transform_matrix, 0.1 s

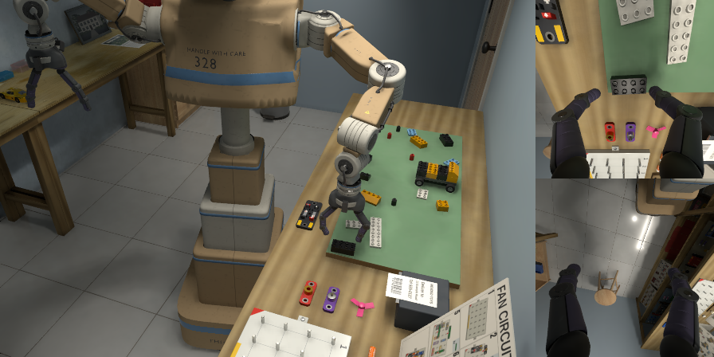R 404 -370 404, 0 0 -100, 0 100 0, 126, tips 0 -74 146, 0 74 147. L 434 367 73, 0 0 -100, 20 98 0, 72, tips 0 44 146, 0 -44 146. Base. Camera 1374 272 892, -82 -10 -57, -12 99 0
right matrix: -1.000 0.000 0.001 0.404 0.000 1.000 0.002 -0.370 -0.001 0.002 -1.000 0.404; gripper: 0.126; thumb: 0.000 -0.074 0.146; index: 0.000 0.074 0.147
left matrix: -0.980 0.197 0.003 0.434 0.197 0.980 -0.003 0.367 -0.004 -0.002 -1.000 0.073; gripper: 0.072; thumb: 0.000 0.044 0.146; index: 0.000 -0.044 0.146
base: 0.000 0.000 0.000

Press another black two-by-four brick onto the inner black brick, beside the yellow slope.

right matrix: -1.000 0.001 0.001 0.404 0.001 1.000 0.001 -0.370 -0.001 0.001 -1.000 0.404
left matrix: -0.980 0.197 0.003 0.434 0.197 0.980 -0.003 0.368 -0.004 -0.002 -1.000 0.074; index: 0.000 -0.045 0.146
